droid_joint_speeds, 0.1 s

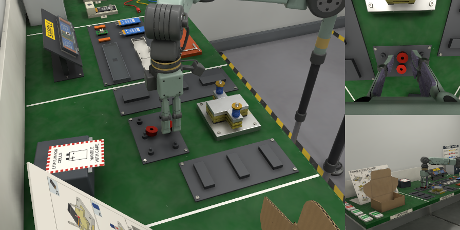R joints 8 98 -84 82 -84 96 -116, 719 320 43, 2 1 -100, -17 98 1, 42. Torso joints 575. Base. Camera 758 946 589, -6 -76 -65, -99 11 -3

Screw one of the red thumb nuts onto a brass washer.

[-0.01, -0.06, -0.06, -0.01, -0.03, -0.03, -0.05, 0.65, 0.000, 0.000, 0.000, 0.00]
